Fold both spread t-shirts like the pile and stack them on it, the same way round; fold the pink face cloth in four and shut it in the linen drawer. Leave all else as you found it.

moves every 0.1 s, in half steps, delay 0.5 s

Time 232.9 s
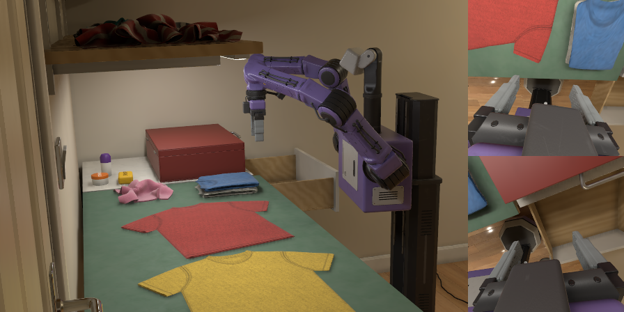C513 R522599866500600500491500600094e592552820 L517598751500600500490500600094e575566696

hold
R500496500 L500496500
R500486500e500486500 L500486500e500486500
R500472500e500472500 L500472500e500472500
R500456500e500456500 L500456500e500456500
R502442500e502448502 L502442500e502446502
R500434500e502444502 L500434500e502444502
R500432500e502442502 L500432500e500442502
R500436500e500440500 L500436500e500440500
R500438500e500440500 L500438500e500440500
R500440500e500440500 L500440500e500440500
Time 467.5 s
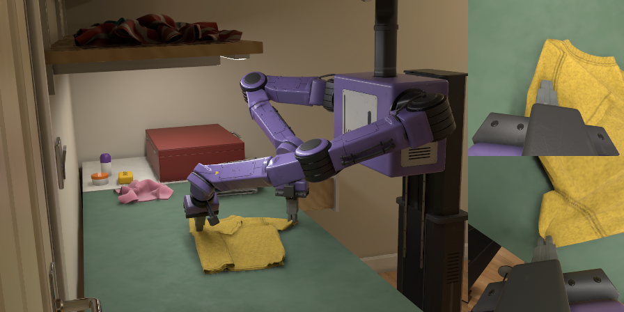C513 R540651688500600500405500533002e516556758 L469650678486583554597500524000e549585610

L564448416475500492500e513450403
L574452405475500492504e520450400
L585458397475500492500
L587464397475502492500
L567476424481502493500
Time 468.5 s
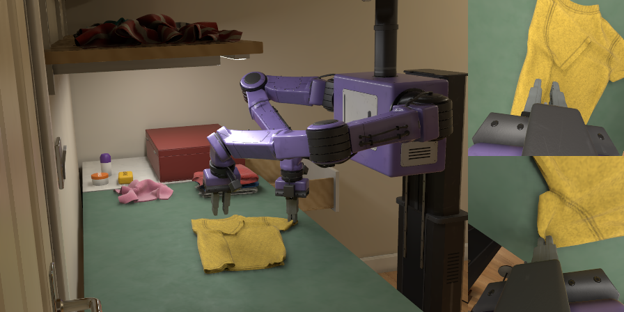C513 R540651688500600500405500533002e516556758 L488630650491596528597502524019e551567578

L529494464492500497504e516494472
L556490431487498494507e532480446
L578492406481498493500e547474426
L584496401481498493500e555472425
L584504403481500493500e556474431
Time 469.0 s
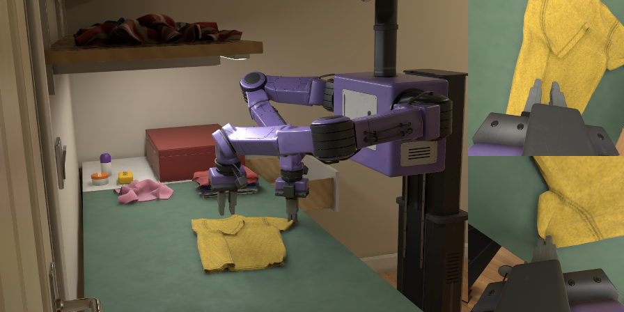C513 R540651688500600500405500533002e516556758 L491629647493597525597501524019e553564574

L581510408481500493503e557482435
L579516412481500493500e554488445
L576520416483502494500e558492445
L572524419482502496500e557496449
L567524426484500496500
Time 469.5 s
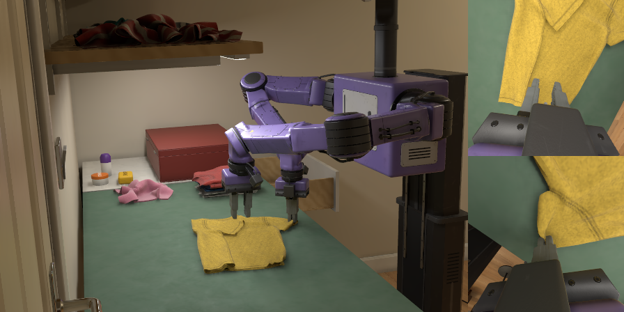C513 R540651688500600500405500533002e516556758 L502628633496599516597500525026e559561564

L548518448488500496500
hold
hold
L505502497
hold
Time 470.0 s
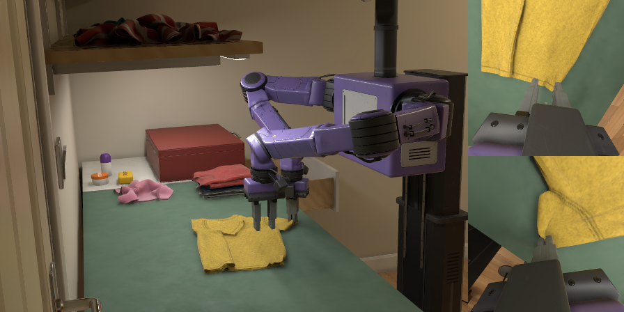C513 R540651688500600500405500533002e516556758 L518632614499600503597500524029e573558550

hold
hold
hold
L504516499500506500503
L508532497500510500506
L513550496500516500500
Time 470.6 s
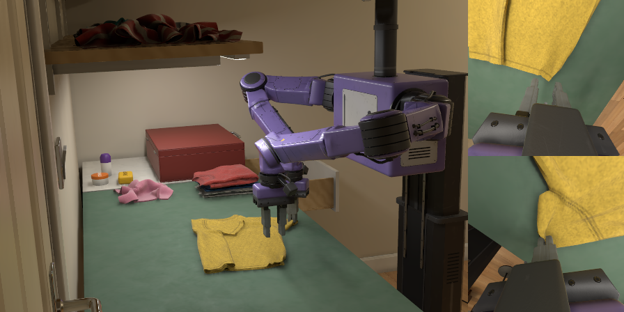C513 R540651688500600500405500533002e516556758 L522633610500600500597500524029e575558549

L513556496500516500500
L510560497500516500500e505534497
L506562499500512500500e500538502
L504560499
L502554500
L502538500
